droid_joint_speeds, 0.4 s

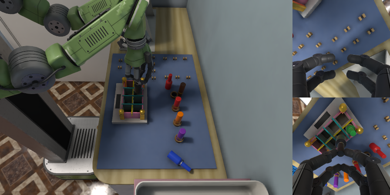R joints -27 -17 90 40 48 -143 31, 477 -31 1053, 10 -10 -99, 65 76 -1, 10, tips 18 -14 146, 18 12 146, -18 5 145, -18 -6 145. L joints 3 -27 68 77 126 141 82, 463 216 999, 14 0 -99, -76 64 -11, 21, tips 18 18 130, 18 -19 131, -18 -19 131, -18 19 131. Torso joints 806. Base. Camera 480 -461 1570, 2 55 -83, 100 -1 2

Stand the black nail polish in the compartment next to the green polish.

[-0.01, -0.02, -0.09, 0.08, -0.08, 0.10, -0.06, 1.00, 0.000, 0.000, 0.000, 0.000, 0.000, 0.000, 0.000, 0.000, 0.000, 0.000, 0.000, 0.000, 0.00, 0.00, 0.00, 0.00, 0.00, 0.00, 0.00, 0.83, 0.000, 0.000, 0.000, 0.000, 0.000, 0.000, 0.000, 0.000, 0.000, 0.000, 0.000, 0.000, 0.000, 0.000, 0.000, 0.000]
